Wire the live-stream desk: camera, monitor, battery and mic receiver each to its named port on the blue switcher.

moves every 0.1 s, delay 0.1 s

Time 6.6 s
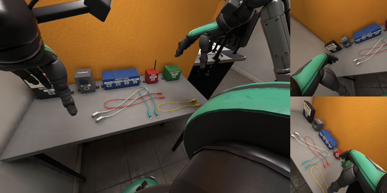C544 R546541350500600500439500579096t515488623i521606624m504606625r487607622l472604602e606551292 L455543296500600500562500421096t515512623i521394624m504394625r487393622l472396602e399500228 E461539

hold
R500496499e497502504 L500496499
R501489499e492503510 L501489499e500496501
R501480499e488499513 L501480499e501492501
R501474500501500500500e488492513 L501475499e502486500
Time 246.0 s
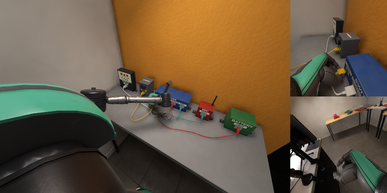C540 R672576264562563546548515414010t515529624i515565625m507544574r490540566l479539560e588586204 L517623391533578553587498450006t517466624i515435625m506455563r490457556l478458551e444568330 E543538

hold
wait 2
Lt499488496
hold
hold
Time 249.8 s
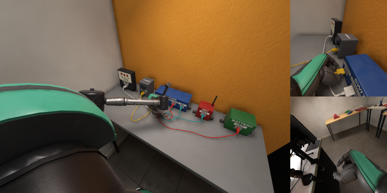C539 R672576264562563546548515414010t515529624i515565625m507544574r490540566l479539560e588586204 L518623393538573557584498446004t514464623i515435625m506455563r490457556l478458551e443569330 E543538

hold
L503499503500499500500
L505499503
hold
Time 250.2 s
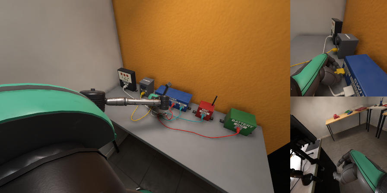C539 R672576264562563546548515414010t515529624i515565625m507544574r490540566l479539560e588586204 L518623393537573558585498447003t513463623i515434625m506455563r490457556l478458551e444569330 E543538

L504500503501500499500
hold
Lt510463480i509542477
hold
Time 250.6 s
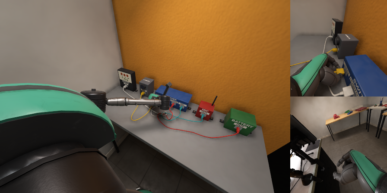C539 R672576265562563546548515414010t515529624i515565625m507544574r490540566l479539560e588586204 L518623393537572558585498448003t513463623i515434625m506455563r490457556l478458551e444569330 E543538

hold
L505501504500500500500
L506501505500499500500
hold
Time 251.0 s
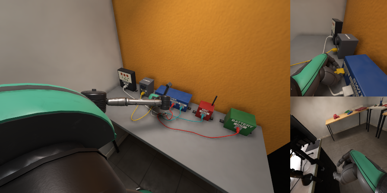C539 R672576265562563546548515414010t515529624i515565625m507544574r490540566l479539560e588586205 L519623393536573558586499449003t514462623i515434625m506455563r490457556l478458551e445569330 E543538

hold
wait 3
L505500505500500499500
L506500506
L506500507500499499500
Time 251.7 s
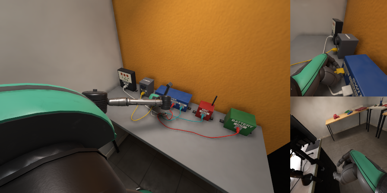C539 R672576265562563546548515414010t515529624i515565625m507544574r490540566l479539560e588586205 L519623393536573559586498449003t514462623i515433625m506455563r490457556l478458551e446570330 E543538

L506501507
L506501507501500500500
Lt508464479i509543478
hold
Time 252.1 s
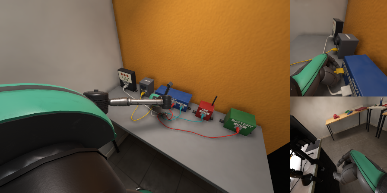C539 R672576265562563546548515414010t515529624i515565625m507544574r490540566l479539560e588586205 L519623394535573559587499451002t513461622i515433625m506455563r490457556l478458551e447570330 E543538

hold
hold
hold
L507501505500500499500
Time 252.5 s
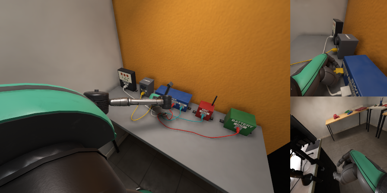C539 R672576265562563546548515414010t515529624i515565625m507544574r490540566l479539560e588586205 L519623394535573559587499451001t510460621i514431625m506455563r490457556l478458551e447570330 E543538

L508501506t510467481i509545477
L508501507500499499500
L508501507
hold
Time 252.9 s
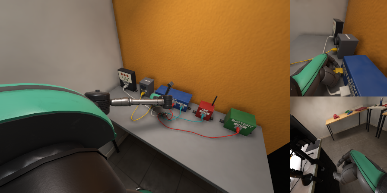C539 R672576265562563546548515414010t515529624i515565625m507544574r490540566l479539560e588586205 L520623395533573560588498453000t509458621i514430625m506455563r490457556l478458551e449571330 E543538

L507501506
hold
hold
L509501506501495499500
L511501506501490500500
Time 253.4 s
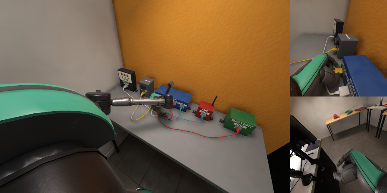C539 R672576265562563546548515414010t515529624i515565625m507544574r490540566l479539560e588586205 L520623395533573560589498454000t508457620i514430625m506455563r490457556l478458551e450571330 E543538

L510501506500493500500e520502501
Le509498502
L507501506
hold
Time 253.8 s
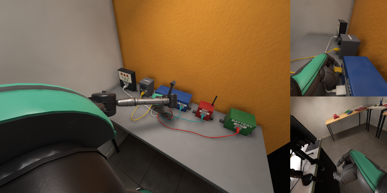C539 R672576265562563546548515414010t515529624i515565625m507544574r490540566l479539560e588586205 L521623395526573563593499462000t507454619i515427626m506455563r490457556l478458551e454572330 E543538

L506501506t512475487i508547479
L505501504t511481492i506541485
L503501503t511485495i506537488
L502501502t510488496i504534490
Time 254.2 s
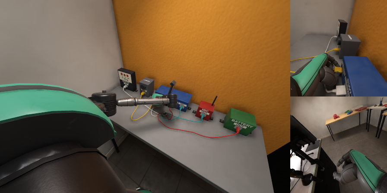C539 R672576265562563546548515414010t515529624i515565625m507544574r490540566l479539560e588586205 L521623395527573563593499462000t507454619i515427626m506455563r490457556l478458551e454572330 E543538

L502501502t510488496i505530491
L503501502t509488495i504526492
Lt508488496i504524493
Lt508489496i504523493
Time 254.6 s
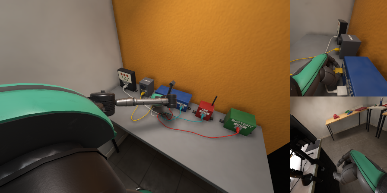C539 R672576265562563546548515414010t515529624i515565625m507544574r490540566l479539560e588586204 L520623394527573563592499462001t508459621i514430626m506455563r490457556l478458551e453572330 E543538

Lt507489496i504522494
hold
Lt505492497i502516496
Lt501497499i500505499
Lt500501500i500499500
Lt500501500i500499500
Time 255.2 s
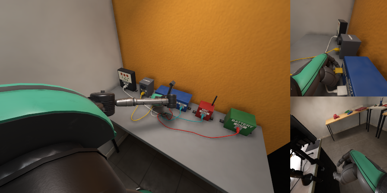C539 R672576264562563546548515414010t515529624i515565625m507544574r490540566l479539560e588586204 L521623394527573563592498462003t508460621i515428626m506455563r490457556l478458551e453572330 E543538

Lt500502500i500499500
Lt500503500i500499500
Li500499500
Li501499500
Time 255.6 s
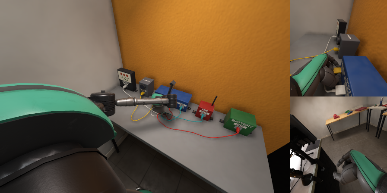C540 R672576264562563546548515414010t515529624i515565625m507544574r490540566l479539560e588586204 L521623394528573563592498461007t508462621i515426626m506455563r490457556l478458551e453572329 E543538

hold
L497500499499503501500
L493500498497505502500t503507502i500502500m500501504r500501502l500501501
L491500497496506502500t504508502i500503499m500501506l500500503
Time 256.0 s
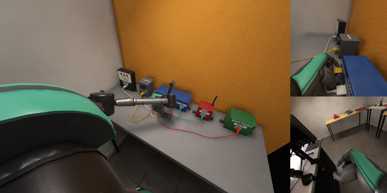C540 R672576264562563546548515414010t515529624i515565625m507544574r490540566l479539560e588586204 L520623394529574561591499458009t509464622i516425626m506456564r490457556l478458551e450571330 E543538

L492500497496507502500t504509502i499505499m500501507r500502506l500501504
L492500497496507502500t503506501i499504499m500500506r500501504l501503504
L494500498497507502500t503504501i500503500m500500505l501502505
L496500498498504501500i500502500m500500502r500502503
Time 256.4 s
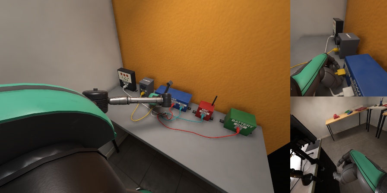C540 R672576264562563546548515414010t515529624i515565625m507544574r490540566l479539560e588586204 L517623393533578554586499449015t514473624i515430625m507457572r490459561l478461556e444568330 E543538

Lm500500502r500502503
Lr500501503l501500502
hold
Lt500498500i500502500r500499502
L501500500t500495500i500504500
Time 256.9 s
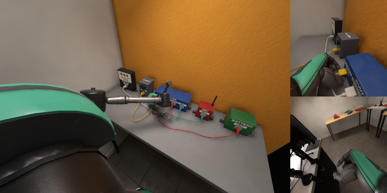C540 R672576264562563546548515414010t515529624i515565625m507544574r490540566l479539560e588586204 L516623392533578553586499448015t515474624i515431625m507457574r490461565l479461560e443568330 E543538

L501501499i500504500
L501501499t500496500i500505500
Lt500496500i500505500
Li500501500
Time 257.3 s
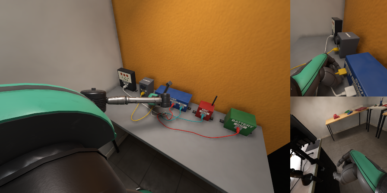C540 R672576264562563546548515414010t515529624i515565625m507544574r490540566l479539560e588586204 L517624392533578553586499448008t515469624i515436626m507457574r490460566l479461560e444568330 E543538

Lt501493498i501508498
L502499501499499501500t503477491i505524490m500500498r500499498l500500498
L503499503498499501500t505463481i508538480m500500497r500500497l500500497
L505498504498498501500t505461479i507540477m500500497r500500497
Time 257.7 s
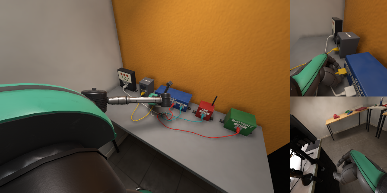C540 R672576264562563546548515414010t515529624i515565625m507544574r490540566l479539560e588586204 L517624392531580552586499449004t515466623i518437625m507457572r490460564l479461558e445569330 E543538

L506497504i506541476m500500497r500500497l501500497
L505498503499499500500t508462480m500500497r500500497
Lt509464480m500500497r500500497l501499498
L503499503m500500497r500500497l500500498
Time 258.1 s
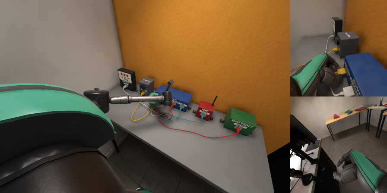C539 R672576264562563546548515414010t515529624i515565625m507544574r490540566l479539560e588586204 L518623393530581551587499451003t512464623i515436625m507456568r490460561l479460555e447569331 E543538

hold
Lm500500497r500499497l500500498
L504499505500500500500
L506499506501499500500
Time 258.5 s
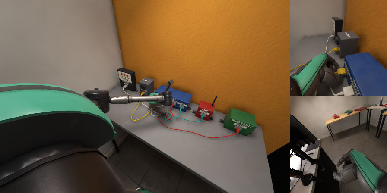C539 R672576265562563546548515414010t515529624i515565625m507544574r490540566l479539560e588586204 L518623393529581551587499451003t512464622i515435625m507456565r490459557l479460553e448569331 E543538

Lt510466481i510544475m500499498r499499499l500499499
hold
L505500505500500499500
Lt511467483r500498499l500499499
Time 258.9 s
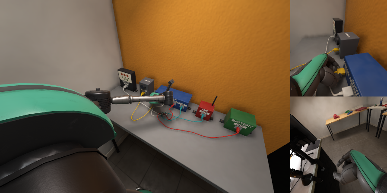C539 R672576265562563546548515414010t515529624i515565625m507544574r490540566l479539560e588586205 L518623393528581552588499452003t511462622i515434625m507455563r490459557l478459552e449569331 E543538

L505500505
L507500506
L509500507500499499500
hold
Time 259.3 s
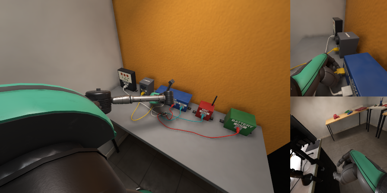C539 R672576265562563546548515414010t515529624i515565625m507544574r490540566l479539560e588586205 L519623394528581552588499453003t511463622i515434625m507455563r490457556l478458551e450570331 E543538

hold
L504500503501501500500t511468483
L504500503
hold
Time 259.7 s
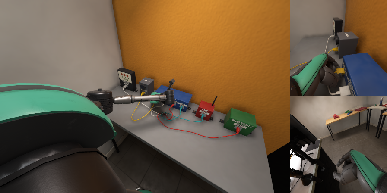C539 R672576265562563546548515414010t515529624i515565625m507544574r490540566l479539560e588586204 L520623394528581552589500454003t512462622i515433625m507455563r490457556l478458551e451570331 E543538

hold
L505500504500500499500
hold
L505500504
hold
Lt512468483
hold
Lt512471486i509542479
L502500501t511478491i507535485m500499499
L500500499t511484494i505529489
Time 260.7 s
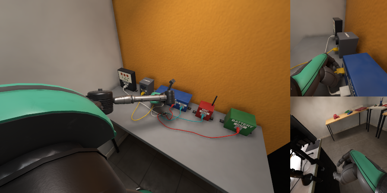C539 R672576265562563546548515414010t515529624i515565625m507544574r490540566l479539560e588586205 L520623394527581552589499454003t513462622i515434626m507455563r490457556l478458551e451570331 E543538

L500500499t510487496i504525492
Lt509489496i502522492
Lt505490497i499521493
Lt505490497i501518494
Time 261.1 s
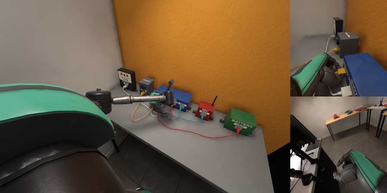C540 R672576264562563546548515414010t515529624i515565625m507544574r490540566l479539560e588586204 L519623393528581552589499454006t516466623i516435626m507454562r490457556l478458551e449570330 E543538

Lt504491497i502516495
Lt504487496i503519493m500501501
L503499501t505477491i505529488m500501502r500500501l501500501
L503499502t506471487i507535483m500500501
L503499503t506471487
L503499504t506471487r500500499l500500499
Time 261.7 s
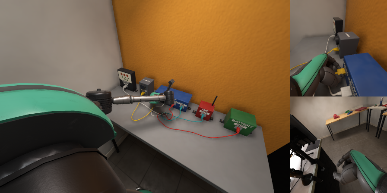C539 R672576264562563546548515414010t515529624i515565625m507544574r490540566l479539560e588586204 L519623394528581552589499454005t516466623i515437625m507455563r490457557l479458552e450570330 E543538

hold
hold
L501500502t504485495i503519494
L500498500t500501500i500501500r500500501l500500501
L498492498i500499500
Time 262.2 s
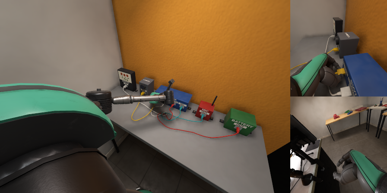C539 R672576264562563546548515414010t515529624i515565625m507544574r490540566l479539560e588586204 L519623394528581552589499453006t515467624i515435626m507455563r490457556l478458551e449570330 E543538

L496486494t500501500i500499500e491492503
L490483484e482490502
L483484475t500502500m500500501r500500501l501500501e476490500
L480485470i500501500m500502504r500502504l501502503
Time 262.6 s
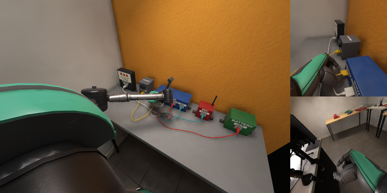C540 R672576264562563546548515414010t515529624i515565625m507544574r490540566l479539560e588586204 L514617387528581552588499453008t515468624i515434626m507455563r490457557l478458552e442566331 E543538

L481486472t500503501m500503505r500501504l500501503
L488492482m499500505r500500504l501503503
Lm499500504r500500504l501502503
Lr500500502l501501503
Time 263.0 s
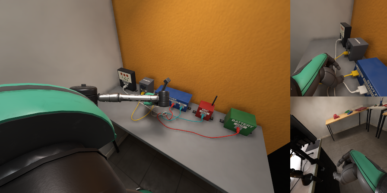C540 R672576264562563546548515414010t515529624i515565625m507544574r490540566l479539560e588586204 L509613380528580552588499453010t515471625i515435626m506457569r490458562l479462556e436564330 E543538

L500500500m500500502r500500502l500500502
L500500502500501500500t500502500i500499500m500500502r500500502
L505505510501502499500t500504500i500497500m500500502l500500501
L510510518501504499500m500500502r500501501
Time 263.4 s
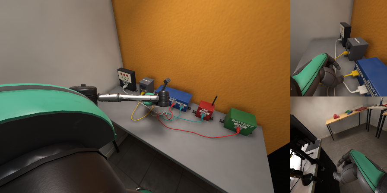C540 R672576264562563546548515414010t515529624i515565625m507544574r490540566l479539560e588586204 L510614382529580552588499452012t515473625i515434626m506457572r490459565l479462558e437564330 E543538

L513513522501505499500m500500502r500501501l500499501
L513513522502505499500
L510512517
L507510512501502499500m500499501
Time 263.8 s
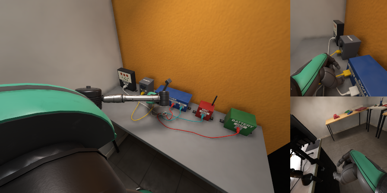C540 R672576264562563546548515414010t515529624i515565625m507544574r490540566l479539560e588586204 L515620390533579552585499447015t515475625i515432626m506457574r490459566l479461559e441567330 E543538

L505510508
L504510505
L502506503
hold
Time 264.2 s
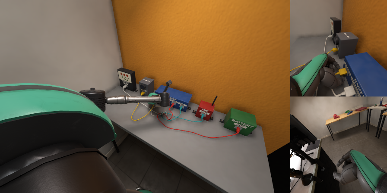C540 R672576264562563546548515414010t515529624i515565625m507544574r490540566l479539560e588586204 L517623393534579552584498446016t515475625i515432626m506456574r490459566l479461559e443568330 E543538

hold
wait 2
L500499500t500496500i500504500
L500498500t500494500i500506500
Lt500494500i500507500
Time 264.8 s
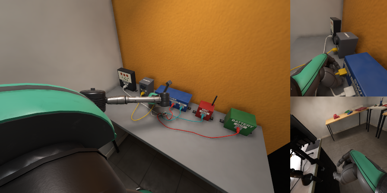C540 R672576264562563546548515414010t515529624i515565625m507544574r490540566l479539560e588586204 L517623393534578552584498446013t515473625i515434626m506456574r490459566l479461559e443568330 E543538

Lt500495500i500507500
Lt501493498i501509498
Lt503476491i505524490m500500497r500500498l500500498
L502500502500499500500t505462481i508537479r500500497
